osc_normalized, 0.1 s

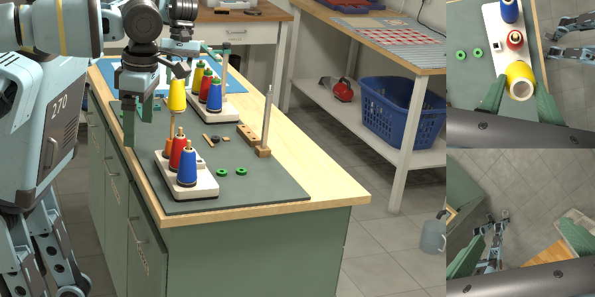R 400 -407 432, 0 0 -100, 0 -100 0, 110. L 323 264 291, 3 -25 -97, -100 -9 -1, 42. Base. Camera 714 -1513 936, -12 90 -42, 98 17 8

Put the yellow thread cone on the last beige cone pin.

[0.000, 0.000, 0.000, 0.000, 0.000, 0.000, -1.00, -0.007, 0.006, -0.004, 0.000, 0.000, 0.000, 0.30, 0.000, 0.000, 0.000]
